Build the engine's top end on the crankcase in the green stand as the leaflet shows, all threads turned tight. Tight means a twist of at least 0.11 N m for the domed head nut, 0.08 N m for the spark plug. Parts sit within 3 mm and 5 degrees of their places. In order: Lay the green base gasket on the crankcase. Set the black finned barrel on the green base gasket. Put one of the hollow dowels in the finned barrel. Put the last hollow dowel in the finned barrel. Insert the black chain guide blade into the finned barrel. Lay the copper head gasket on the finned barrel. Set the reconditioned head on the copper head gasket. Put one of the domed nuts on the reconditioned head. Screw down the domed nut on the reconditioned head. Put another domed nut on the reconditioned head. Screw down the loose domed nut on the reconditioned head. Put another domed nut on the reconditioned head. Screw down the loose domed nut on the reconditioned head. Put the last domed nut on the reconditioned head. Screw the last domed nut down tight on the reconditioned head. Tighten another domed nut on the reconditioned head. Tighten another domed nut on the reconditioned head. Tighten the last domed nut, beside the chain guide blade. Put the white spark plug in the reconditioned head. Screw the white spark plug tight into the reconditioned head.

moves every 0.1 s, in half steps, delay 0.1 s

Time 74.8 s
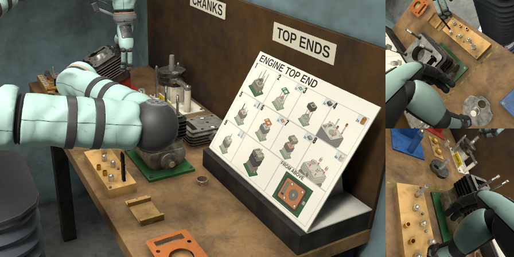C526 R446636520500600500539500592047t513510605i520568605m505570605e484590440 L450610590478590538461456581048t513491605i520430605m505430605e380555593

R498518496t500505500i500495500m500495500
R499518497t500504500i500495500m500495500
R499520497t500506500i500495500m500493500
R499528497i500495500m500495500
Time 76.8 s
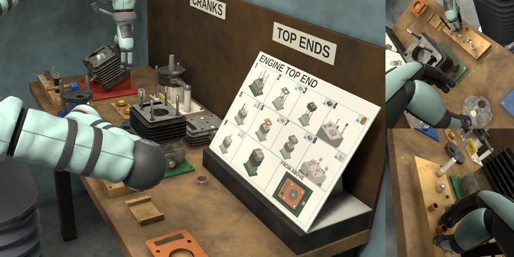C526 R446661520500600500539500592022t513522605i520556605m505556605e479608437 L450610590478590538461456581048t513491605i520430605m505430605e380555593

Rt500504500i500498500m500497500
Rt500507500i500495500m500495500
Rm500495500
Rt500506500i500495500m500495500
Rt500505500i500495500m500495500
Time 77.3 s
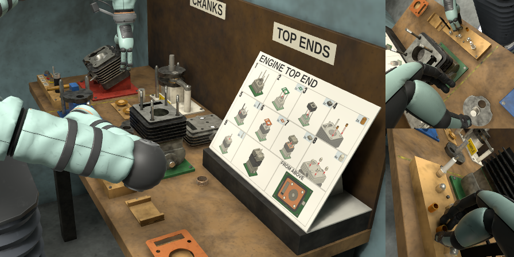C526 R446662520500600500539500592011t513528605i520552605m505552605e479608437 L450610590478590538461456581048t513491605i520430605m505430605e380555593

Rt500502499i500498500m500499500
Rt500506498i499498499m500498499
Rt501510497i499497499m500497498
Rt501510497m500496498
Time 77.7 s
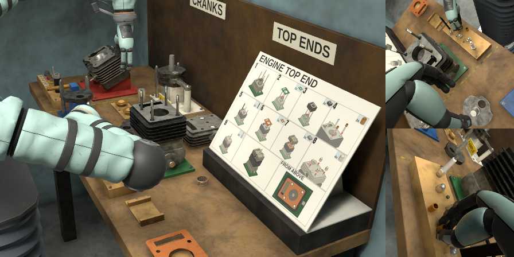C526 R446662520500600500539500592006t513531604i520550605m505549605e479608437 L450610590478590538461456581048t513491605i520430605m505430605e380555593

Ri499495498m500495498
Ri499494498
hold
hold
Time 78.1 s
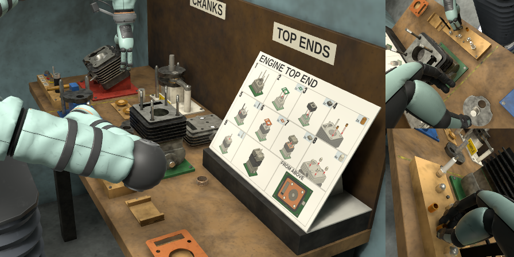C526 R446662520500600500539500592004t513532604i520550605m506548605e479608437 L450610590478590538461456581048t513491605i520430605m505430605e380555593

R499474497
R503450499
R516430505
R530418512
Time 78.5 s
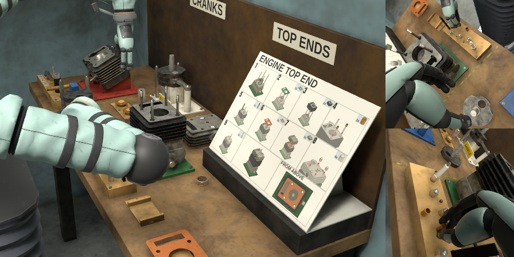C526 R447655521500600500539500592004t513532604i520550605m506548605e480605437 L450610590478590538461456581048t513491605i520430605m505430605e380555593

R538412519e520432506
R542410519e518430505
R544410521e514434504
R545412522501500503500
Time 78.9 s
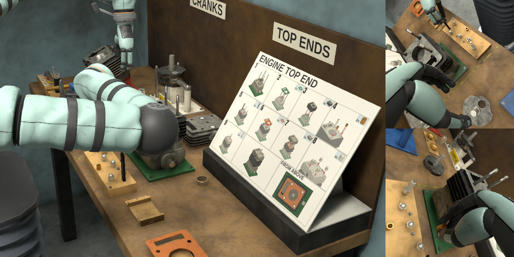C526 R456636525500600500539500592004t513532604i520550605m506548605e484591439 L450610590478590538461456581048t513491605i520430605m505430605e380555593

R544412521
R545414522500500500500
R552422526
R562432530
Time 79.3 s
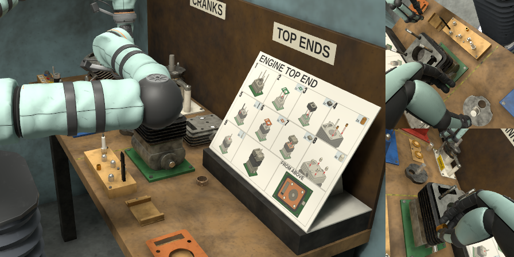C526 R468615531499600500538501592004t513532604i520550605m506548605e486576440 L450610590479590538461456581048t513491605i520430605m505430605e380556593

R572456536
R581480540
R583492541
R575498538
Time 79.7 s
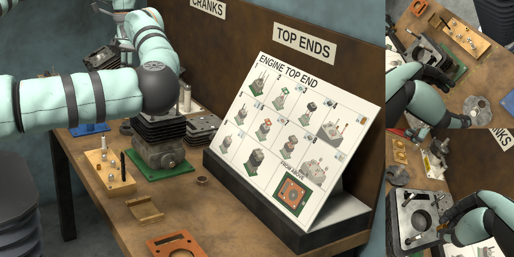C526 R483609540499600500538501592004t513532604i520550605m506548605e484574444 L450610590478590538461456581048t513491605i520430605m505430605e380556593

R552510526
R529520511
R511514502
hold
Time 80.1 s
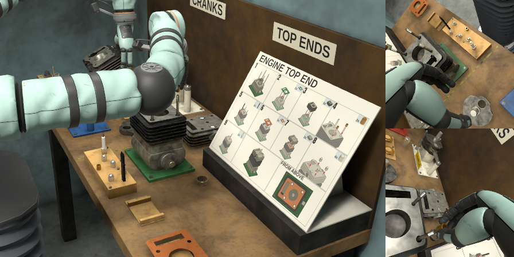C526 R493612545499600500539501592004t513532604i520550605m506548605e482577449 L450610590478590538461456581048t513491605i520430605m505430605e380556593

hold
R498498496
R498500496
R498504496501500498500
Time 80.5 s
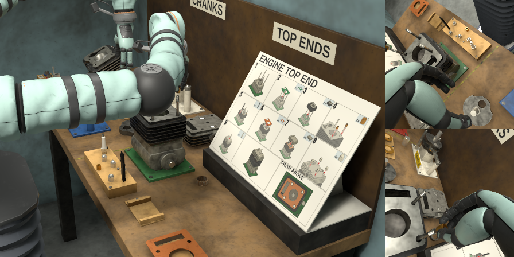C526 R493612545499600500539500592004t513532604i520550605m506548605e482577450 L450610590479590538461456581048t513491605i520430605m505430605e380556593

R498510496
R498512496
R498512496
R498516496
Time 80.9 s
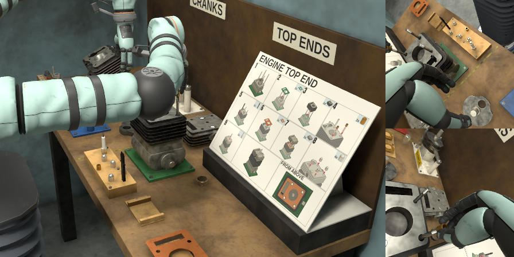C526 R493615545500600500539500592004t513532604i520550605m506548605e482578449 L450610590478590538461456581048t513491605i520430605m505430605e380556593

R498522496
R498530496
R498538496
R498538496
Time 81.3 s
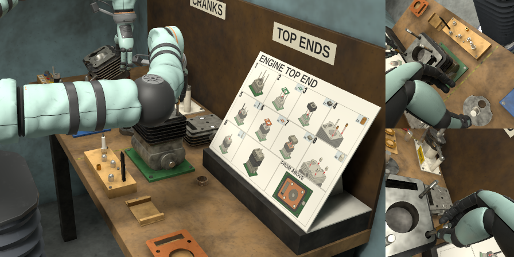C526 R493622545500600500539500592004t513532604i520550605m506548605e482582449 L450610590478590538461456581048t513491605i520430605m505430605e380556593

R499534494
R499522494
R498512496
R499506497
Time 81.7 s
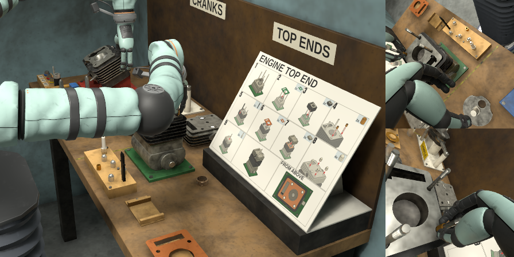C526 R493629545500600500539500592004t513532604i520550605m506548605e482586448 L450610590478590538461456581048t513491605i520430605m505430605e380556593

R499504497
hold
R498502499
hold
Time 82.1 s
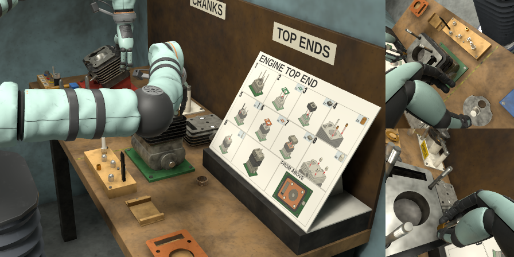C526 R493629545500600500539500592004t513532604i520550605m505548605e482587448 L450610590479590538461456581048t513491605i520430605m505430605e380556593

Ri499494498m500498499
R498498496
R498492496
R498488496498500499500
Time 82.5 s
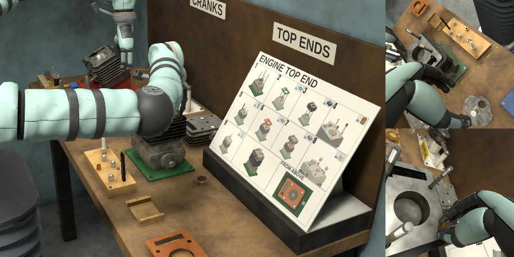C526 R493629545500600500539500592004t513532604i521549605m506548605e482587448 L450610590478590538461456581048t513491605i520430605m505430605e380556593

hold
R498498496
R498504496
R498504496
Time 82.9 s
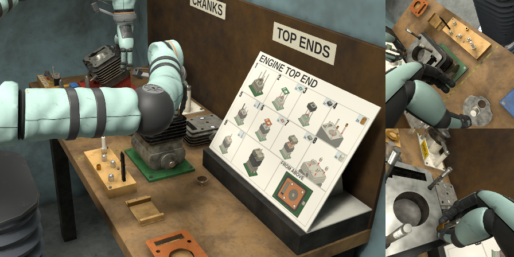C526 R493629545501600500539500592004t513532604i521549605m506548605e482587449 L450610590478590538461456581048t513491605i520430605m505430605e380556593

R498502496
hold
hold
R498494496
R499490494501500503500
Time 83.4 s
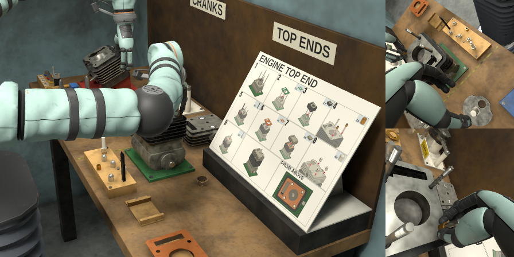C526 R493630545501600500539500592004t513533604i521549605m506548605e481587449 L450610590478590538461456581048t513491605i520430605m505430605e380556593

R500490496
R501494498t502507498i498493498
R501498498
R499502497
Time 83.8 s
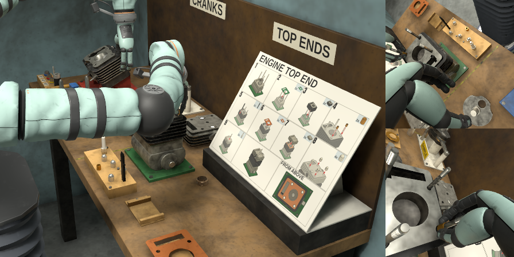C526 R493629545499600500539500592004t513532604i521549605m506548605e482587449 L450610590478590538461456581048t513491605i520430605m505430605e380556593

R499504497t502507498i498494498m500498500
R499504497t502505498i498495498m500499500
R498502496t502506498
Rt501508498
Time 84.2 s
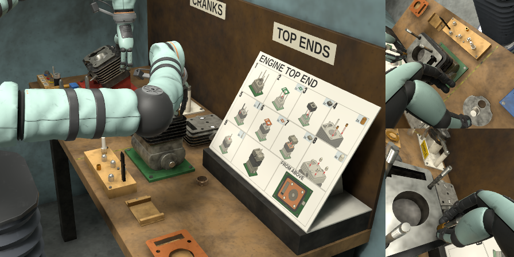C526 R493629545499600500539500592004t514532605i520549605m506548605e481587449 L450610590479590538461456581048t513491605i520430605m505430605e380556593

Ri499494498
Rt501509497m500498499
R499500497
R499494497t501508497
R499490497499500497500
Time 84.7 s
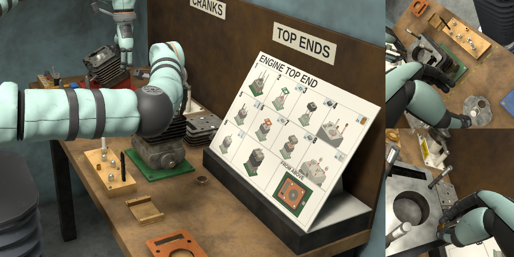C526 R493629545499600500539500592004t513532604i520549605m506548605e481587449 L450610590478590538461456581048t513491605i520430605m505430605e380556593

R497490498
R493494496t501506498
R493500496t501505499i499495498m500499500
R497502498
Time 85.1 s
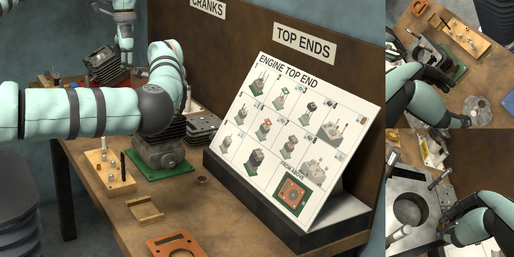C526 R493629545501600500539500592004t513532604i520550605m506548605e482586449 L450610590478590538461456581048t513491605i520430605m505430605e380556593

R498504496t501506498
R498504496t501507498m499497499
Rt502507497i499494498
Rt502508498
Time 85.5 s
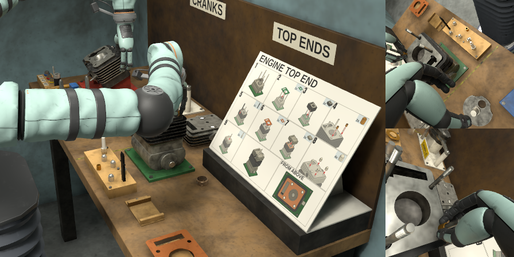C526 R493630545501600500539500592004t513532604i520550605m505548605e481587449 L450610590479590538461456581048t513491605i520430605m505430605e380555593

hold
Rt502507498
R499500497
R498496499
R498490499501500503500
R501490498
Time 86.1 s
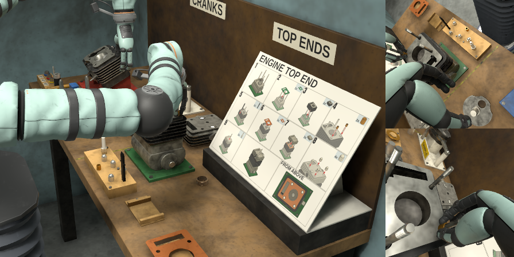C526 R493629545501600500539500592004t513532604i521549605m505548605e481587449 L450610590478590538461456581048t513491605i520430605m505430605e380556593

R503494499
R503498499t501505498i498495498m501499499
R501502498m501500500
R499506497i499496499
